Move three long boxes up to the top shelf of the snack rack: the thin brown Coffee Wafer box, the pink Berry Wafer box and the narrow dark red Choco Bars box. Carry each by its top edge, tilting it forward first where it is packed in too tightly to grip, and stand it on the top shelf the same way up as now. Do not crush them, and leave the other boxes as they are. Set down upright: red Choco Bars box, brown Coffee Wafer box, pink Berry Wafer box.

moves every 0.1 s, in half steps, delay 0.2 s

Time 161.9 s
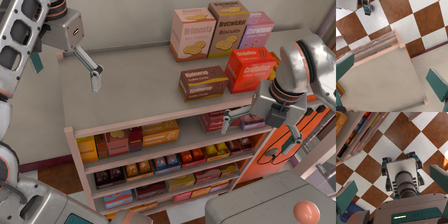C551 R571642342500600500595500468144e632605291 L453621365500600500405500532144e439600294

hold
R499494497 L499494497
R497482496e496484491 L498484495e498486495
R498466495503500499500e491468484 L498466492503500499500e496470491
R498450495e486452479 L498450492e497454489
R498440495e482446479 L497438494e506442494
R500436500e480444482 L500436500e507440499
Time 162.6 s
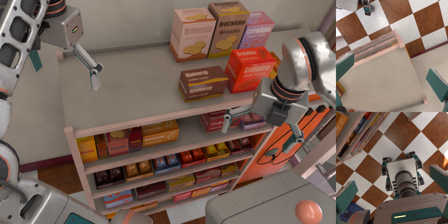C551 R571639342500600500595500468144e631602289 L452619364500600500405500532144e439598293

R503440504e483446486 L502440505e504442505
R503446504e485448490 L502446505e502446505
R501452503e490450492 L501452503e499448502
R499454502e493452496 L501452503500500500500e499448502
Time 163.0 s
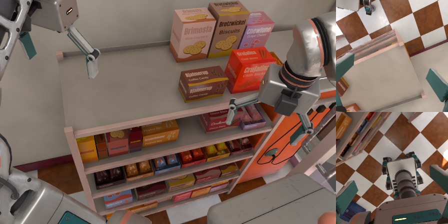C551 R571628341500600501595500468144e628593286 L452608363501600501405500532144e441588292

R501452503e495452497 L503452504e499448502
R501454503e495452497 L502452505e498448504
R501454503497500501500e496452500 L501454503e498450504
R501454503e496452500 L501454503e499448502
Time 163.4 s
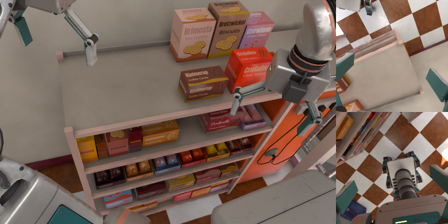C551 R571620341500600501595500468144e626584285 L452599364500600501405500532144e441579293

R501454503e497452501 L501454503498500499500e500448504
R501452503e500450500 L500452504e502448505
R501456503e504450502 L501456503499500502500e496450503
R501464503e509456505 L500464500e487458500
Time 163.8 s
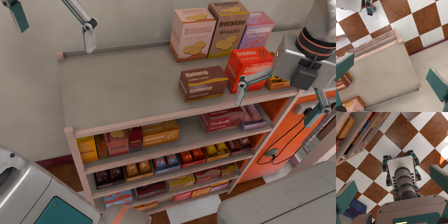C551 R571612341500600500595500468144e625576284 L453591364501600500405500532144e441570293

L500480500
R500492500
hold
hold
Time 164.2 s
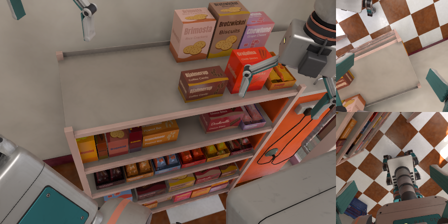C551 R571605342500600500595500468144e626569285 L453585365500600500405500532144e439563293

hold
hold
hold
L497514496497504496460
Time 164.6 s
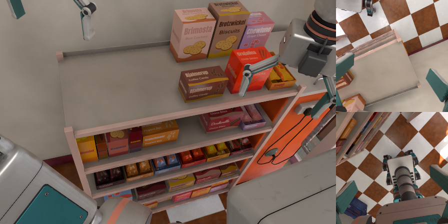C551 R571605342500600500595500468144e626568285 L453585365500600500405500532144e439563294

L493532492495510493460
L485562482491520488460
L476590478487530482460
L474612472485536478460
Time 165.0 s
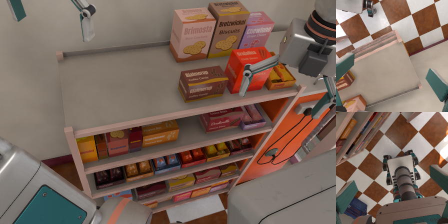C551 R571605342500600500595500468144e626568285 L452587364501600499406502534137e437564293

L475624470485538474466e405584494
L479628468486536472500e414584487
L480630466485532469500e421586486
L484630466486528467500
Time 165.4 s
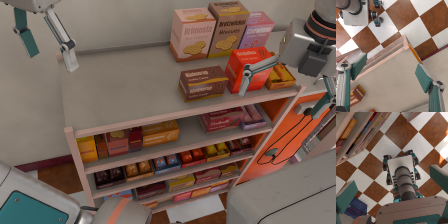C551 R571605342500600500595500468144e626568285 L448604360512599490415515551103e422575292

L486632467485524465500
L496632470482520463500
L504630472477516458500
L519624474469508453500
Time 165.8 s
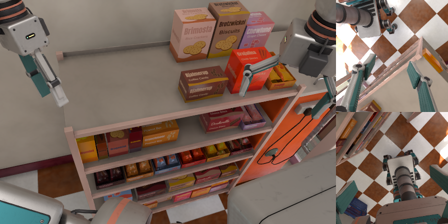C551 R571605342500600500595500468144e626568285 L445626354528594479430535562070e408592291

L529614477461498451500
L534594480451488453500
L532574483447478455500
L531556485444470460500
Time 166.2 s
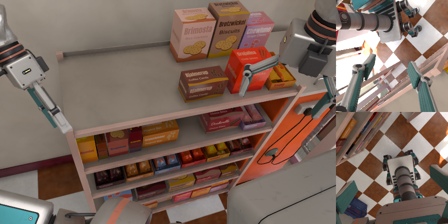C551 R571605342500600500595500468144e626568285 L448650349553575460449566555070e398616294

L528546486444466465500
L528538486442464468500
L527536488441464470500
L528534486442462473500
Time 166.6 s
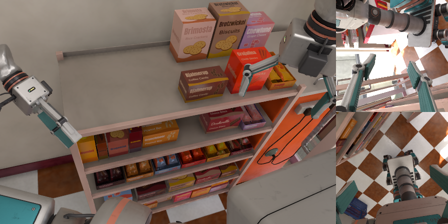C551 R571605342500600500595500468144e626568285 L452659347573548451460588526070e398620295

L532532488441462475500
L535530490440460476500
L540530494439460478500
L543534501439460478500
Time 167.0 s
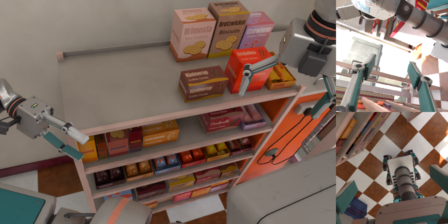C551 R571605342500600500595500468144e626568285 L457665344588518457474596486070e397621295

L548536508441460479500
L554540518441460479500
L559544525441458479500
L561550534442456477500
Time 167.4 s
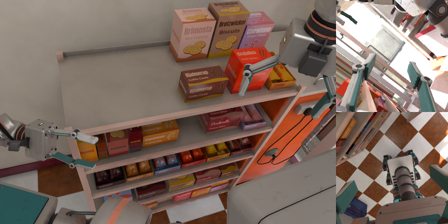C551 R571605342500600500595500468144e626568285 L466672344598490480497583445070e398621296

L564556542443454476500
L564562551446452473500
L565566556451450473500
L563568560454448472500
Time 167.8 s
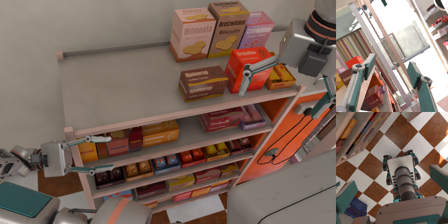C551 R571605342500600500595500468144e626568285 L475679349597476507520562424070e398625299

L560568560456444472500
L557566558460442474500
L552564556463438475500
L546560553467436477500
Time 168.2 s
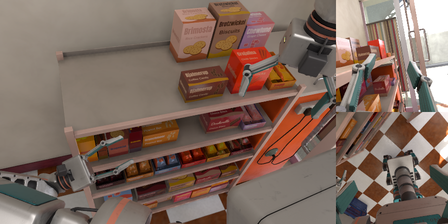C551 R571605342500600500595500468144e626568285 L487692360582467547556529423070e399643306

L541558550468434480500
L536552547468432483500
L528548545468430487500e552624526
L521542541468430492500
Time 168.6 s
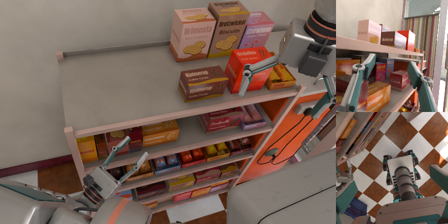C551 R571605342500600500595500468144e626568285 L495701368558469575581509441070e402658309

L512538541467430493500
L506534540465432497500
L500532537463432500500
L496526537461438504500
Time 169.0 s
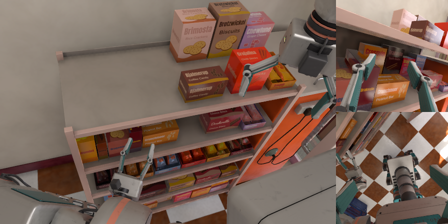C551 R571605342500600500595500468144e626568285 L499708375521482596597495478070e412679313

L492522535461444504500
L492516527466456504500
L492512519476470503500
L494508511485484503500
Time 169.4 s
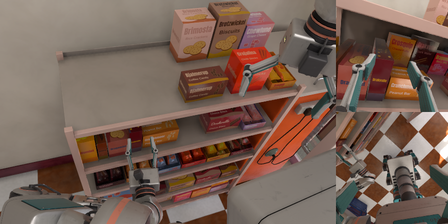C551 R571605342500600500595500468144e626568285 L498713382483503599598495517070e426697314

hold
L499500502
hold
hold
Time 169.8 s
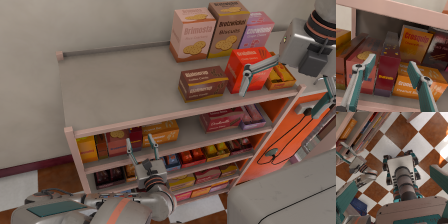C551 R571605342500600500595500468144e626568285 L497715384470514594595500530070e433704314

L496502511503500499500
L490506526506500501500
L481512551511498504500e491474529
L474518572515498506500
L467520589518498505500
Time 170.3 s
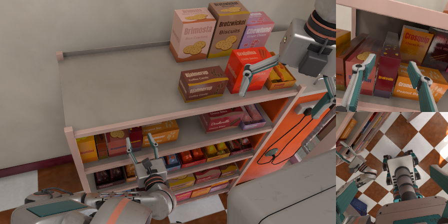C551 R571605342500600500595500468144e626568285 L496715387470512595595500530070e432702316

L465520597516500504500
L465516593511502504500
L469510586
L473506579
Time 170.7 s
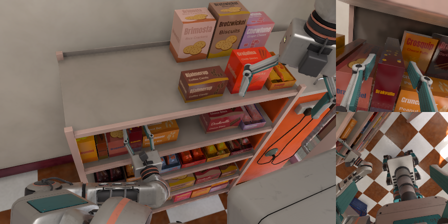C551 R571605342500600500595500468144e627568285 L492718400468503595595499532070e432698321

L476502573
L480502562
L484500546
L490500526
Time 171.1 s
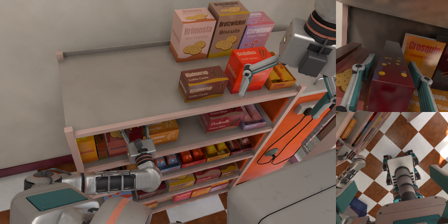C551 R571605342500600500595500468144e627568285 L487720414469499595595500531070e432694325

hold
hold
L500500500500500500500
hold
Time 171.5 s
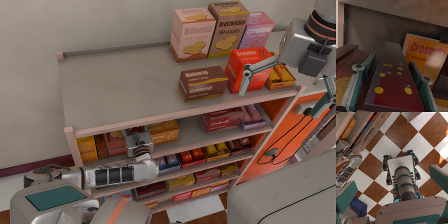C551 R571605342500600500595500468144e626568285 L485720420469500595595500531070e432692327

hold
L500500500500500500479
hold
hold
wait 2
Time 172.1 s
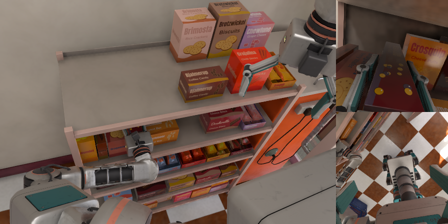C551 R571605342500600500595500468144e626568285 L485720420469500595595500531051e432692327

hold
L501498498502500501497
L501494494504500500500
L506484485510498503500
L511474472518498505500
L514466462523500508500e507514492
L515462456525500509500
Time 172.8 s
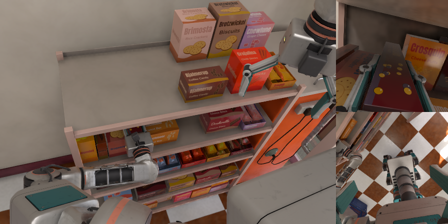C551 R571605342500600500595500468144e626568285 L485719419469498595595500531051e432693327

L514466458521500507500
L512472466518500505500
L508482477512500502500
L504490489508500502500
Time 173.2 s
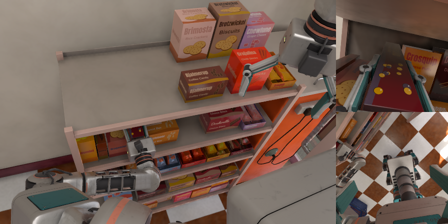C551 R571605342500600500595500468144e626568285 L488714412469485594595500531051e433695325

hold
hold
hold
hold
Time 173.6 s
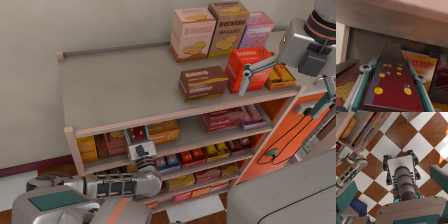C551 R571605342500600500595500468144e626568285 L489712409469480593595500531051e433697324

L502498501502500501500e501492510
Le501484519
Le502478526
L501498494
L505494482500500500500
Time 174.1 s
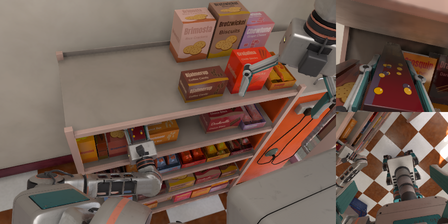C551 R571605342500600500595500468144e626568285 L489712410469480593595500531051e433695326

L517488461497500501500
L529484434495500502500
L541482408492500502500
L547488389491498504500
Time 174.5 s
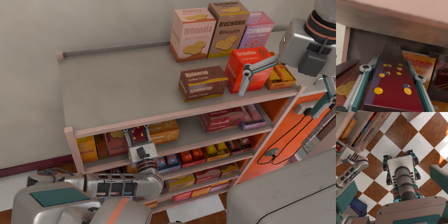C551 R571605342500600500595500468144e626568285 L490711406469481593595500531051e433695326

L551490382491496504500
L553496378494496503500
L557498379495494504500
L560500378496490503500
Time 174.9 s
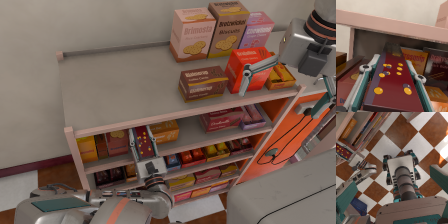C551 R571605342500600500595500468144e626568285 L498709387469487594595504532051e435703318

L562500379497486501500
L563498380499482497500
L565492385501478494500
L565480390501474494500
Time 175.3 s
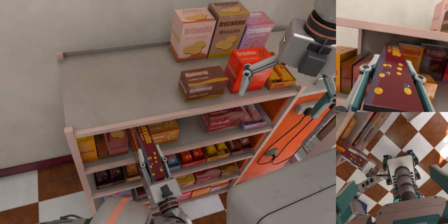C551 R571605342500600500595500468144e626568285 L508709367463490592592506538051e446718300

L556460401505472496500
L543434417508470502500
L524410436513470509500
L508388452515472515500e586504460
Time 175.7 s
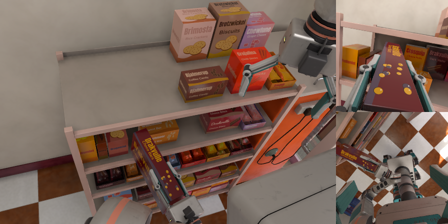C551 R571605342500600500595500468144e626568285 L518705348449491585586503552051e468729276

L500374463519478519500e557502504
L496366470521482520500e536504538
L494364481521488520500e522502560
L495368493520492518500e519500570
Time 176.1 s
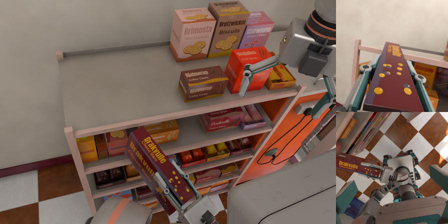C551 R571605342500600500595500468144e626568285 L520683339437477574575505566051e486731268

L492378514516498513500e519498579
L489394542511502506500e519494590
L487412570504506497500e521490603
L486430597499510490500e519482615
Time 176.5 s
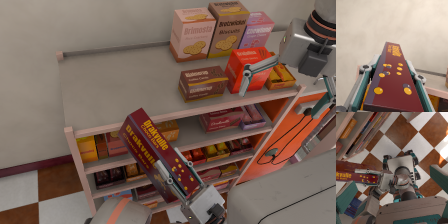C551 R571605342500600500595500468144e626568285 L518662341437466570573505568051e491731280

L485446615495514488500e515474618
L487458625492516486500e507470617
L488468630490516485500e500464614
L489476633489514487500e490458611
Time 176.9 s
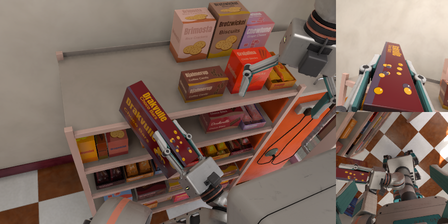C551 R571605342500600500595500468144e626568285 L516652359439473575577502563051e494727300

L488482635488514489500e478454607
L488486635489514492500e466450604
L488488635490514492500e455444603
L488488635491512495500e445438600
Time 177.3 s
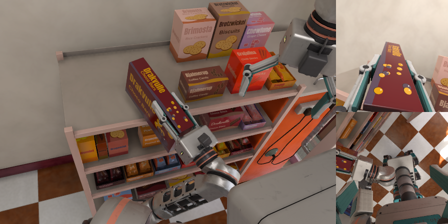C551 R571605342500600500595500468144e626568285 L515649378443482580582500558051e494722314

L488488635491512495500e438432596
L488492635493512496500e433426589
L488500635491512495500e426424581
L486512634491512495500
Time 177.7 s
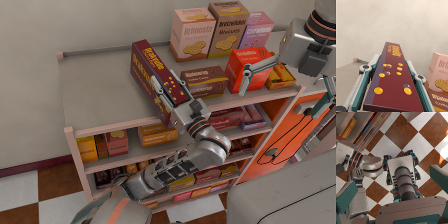C551 R571605342500600500595500468144e626568285 L513646401448488585586500552051e487712331

L486522627490512497500
L486534609490510497500
L487540582493508496500
L490540552495504497500
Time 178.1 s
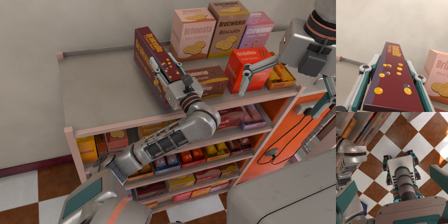C551 R571605342500600500595500468144e626568285 L512648423454494589589500546051e475699343

L493534526496502498500
hold
hold
hold
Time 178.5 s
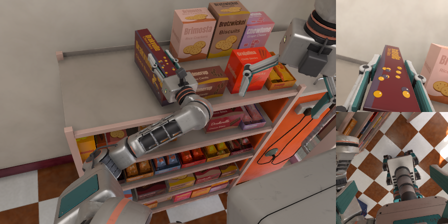C551 R571605342500600500595500468144e626568285 L510653432456497590590500544051e470695346

L499506502498500499500
hold
L500502500498500499500
hold
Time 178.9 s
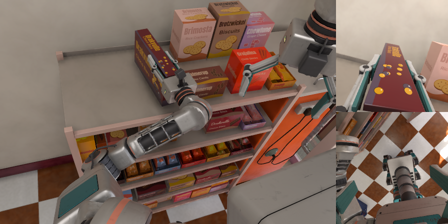C551 R571605342500600500595500468144e626568285 L510655432456497590590500544051e470696345

L500500500
L500500500500500500519
hold
hold
hold
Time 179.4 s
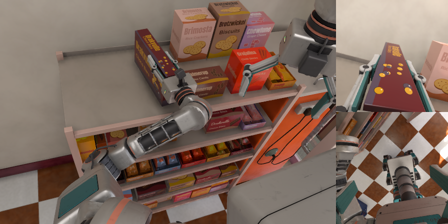C551 R571605342500600500595500468144e626568285 L510655432456498590590500544051e470696345

L501500498
L506500489
L513500475
L526500448
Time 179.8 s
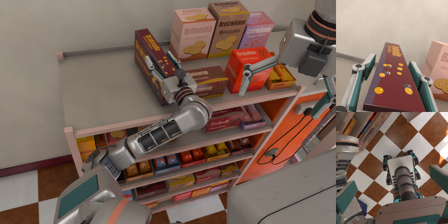C551 R571605342500600500595500468144e626568285 L510655432456498590590500544070e470696345

L539500424e541534479
L549500402e561546467
L555500391e577554455
L554502388
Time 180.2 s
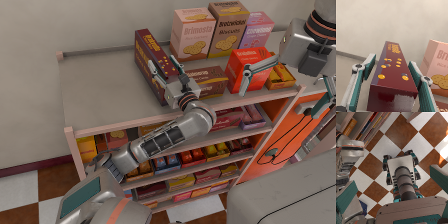C551 R571605342500600500595500468144e626568285 L514655425457498590590500543070e473699343

L549506393
L530522403498500499500
L508540413496502498500
L486564422495506497500
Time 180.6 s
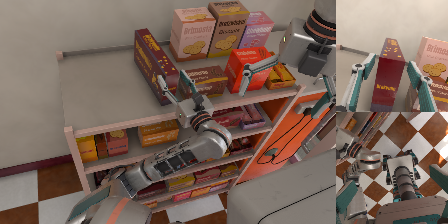C551 R571605342500600500595500468144e626568285 L523655406457498590590500543070e486709334

L468582425493508496500
L459594425493508496500e411540424
L455598428491508495512e400532425
L453602431490508497500e391520429
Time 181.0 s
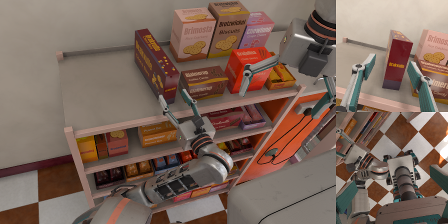C551 R571605342500600500595500468144e626568285 L522664392460501592592500540070e484718322

L449606438490508497500
L444610451489506499500
L438612468488504498500
L429606493487502500500
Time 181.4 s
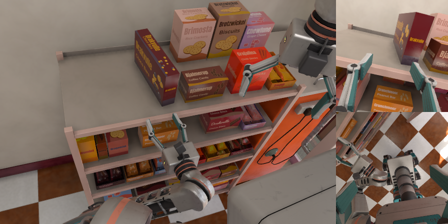C551 R571605342500600500595500468144e627568285 L514681380466507594594500534082e465722310

L419596515487502502500
L411584538489500503500
L404572555488500505500
L400560566488498505500
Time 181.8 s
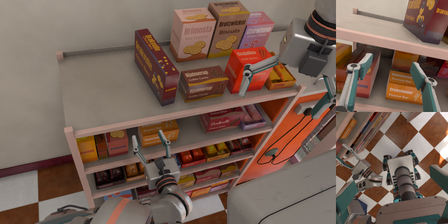C551 R571605342500600500595500468144e627568285 L503699377468513594595502532082e443714307

L400552571487498507500
L405546569488498509500
L412542566488500509500
L430534553491500509500
